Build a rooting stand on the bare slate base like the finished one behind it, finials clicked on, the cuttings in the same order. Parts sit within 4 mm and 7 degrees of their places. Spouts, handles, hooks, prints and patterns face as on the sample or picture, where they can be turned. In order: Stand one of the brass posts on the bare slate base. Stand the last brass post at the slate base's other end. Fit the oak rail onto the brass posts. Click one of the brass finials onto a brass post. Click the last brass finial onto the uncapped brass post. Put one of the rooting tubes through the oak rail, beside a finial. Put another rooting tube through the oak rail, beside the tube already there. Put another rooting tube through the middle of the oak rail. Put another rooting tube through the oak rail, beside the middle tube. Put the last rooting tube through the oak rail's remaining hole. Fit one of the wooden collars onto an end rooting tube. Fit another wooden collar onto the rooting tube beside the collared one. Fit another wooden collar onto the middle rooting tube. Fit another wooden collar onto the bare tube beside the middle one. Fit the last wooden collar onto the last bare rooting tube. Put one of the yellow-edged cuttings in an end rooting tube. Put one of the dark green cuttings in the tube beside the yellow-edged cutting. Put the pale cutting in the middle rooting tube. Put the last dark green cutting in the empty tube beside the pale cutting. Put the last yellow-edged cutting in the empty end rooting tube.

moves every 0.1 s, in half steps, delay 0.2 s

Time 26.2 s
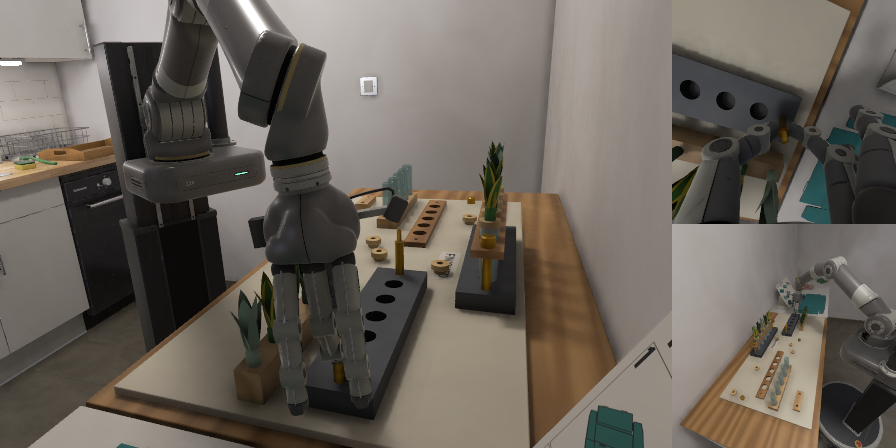C518 R495571366513599495492496400008t500483675i530594676m500514678r470595676e449466453

hold
hold
hold
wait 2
Rt500509497m500485494
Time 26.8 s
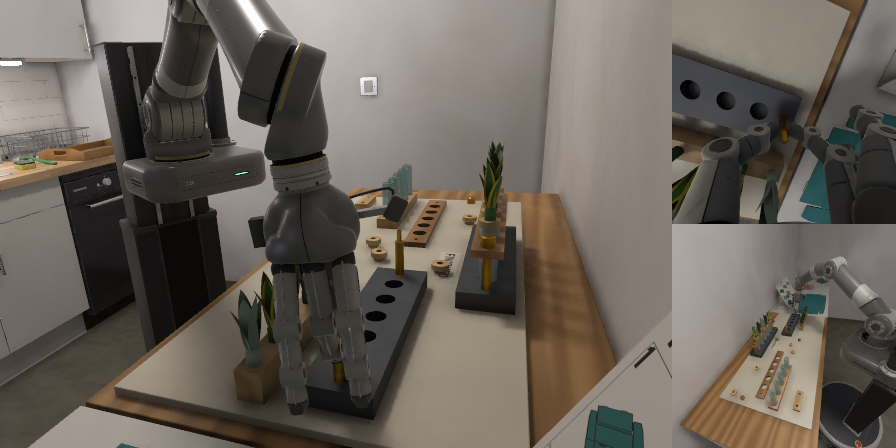C518 R495571366513599495492496400008t500483675i530594676m500514678r470595676e449466453

R499498502t500501500m500499500
Rt500498500m500501500
R500494500t500497500m500502500
R500484500t500496499m500503499
R500468500t500492500i500509496m500509500r500509496
R499448502t500484500i500518490m500517500r500517491
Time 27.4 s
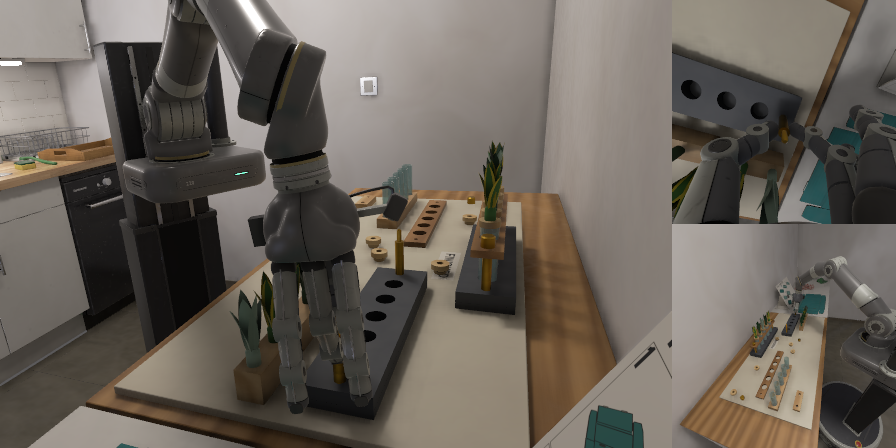C518 R495570366513599495492496400014t500480676i530594676m500517678r470595676e449465454

R501432504t500477501i500523486m500523500r500517490
R507432521502502501500t500472501i500519487m500526500r500516489
R514440541t500471500i500513490m500528500r500515489
R523458568501504502500t500470500i500508494m500528500
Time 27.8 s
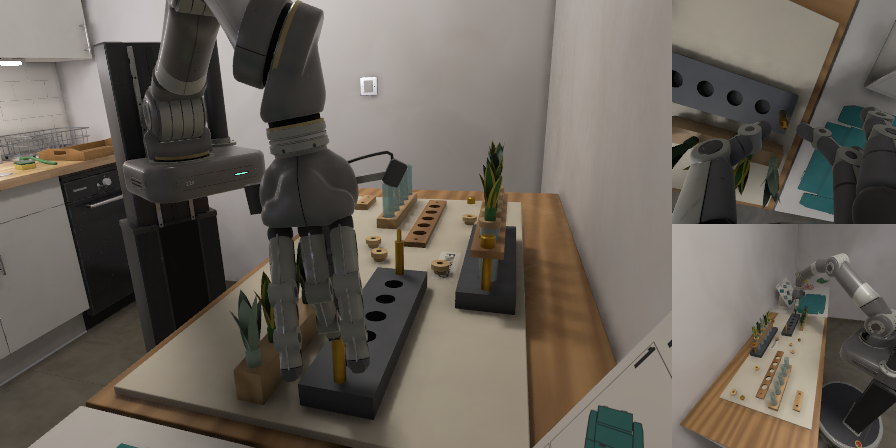C518 R495560366513599495492496400041t500467676i530610668m500531678r470608669e448461456

R530472587501506504500t500470499m500528499r500507494
R534484596t500474500i500503498m500526499
R534494598501504502500
R532500598503504503500t500488499
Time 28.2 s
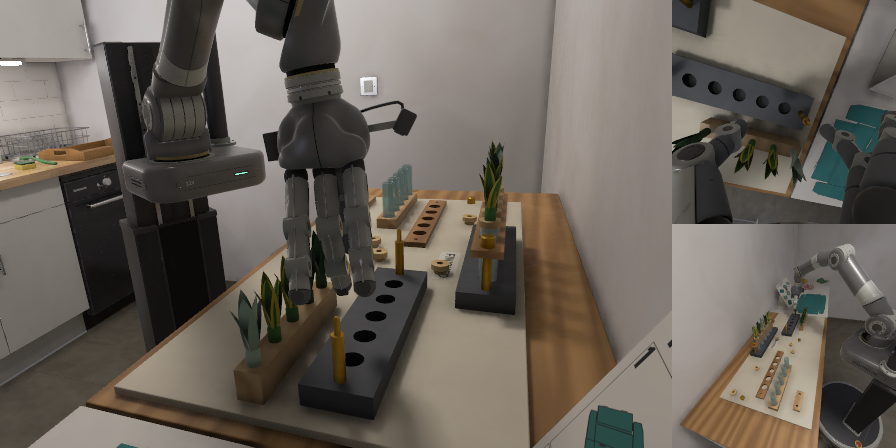C518 R501549383512599495489496401116t500430677i530624658m500569679r470623658e449447471

R532504598503504503500t500494499
R534506598501504502500t500497499i500502498
R534506598501504502500t500499499
R534506598501504502500
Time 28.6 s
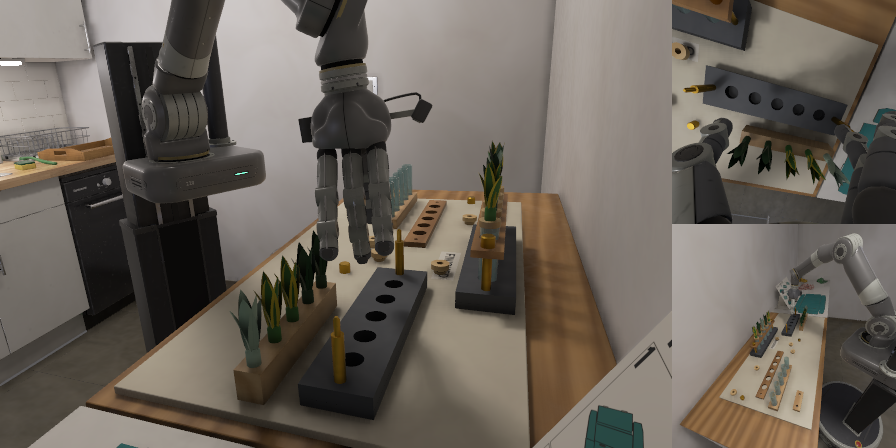C518 R508549402510599495486497401143t500416676i530623659m500582678r470624657e450441481

R534506596501504502500
R534506596503504503500
R532506596503504503500
R534508598501504502500
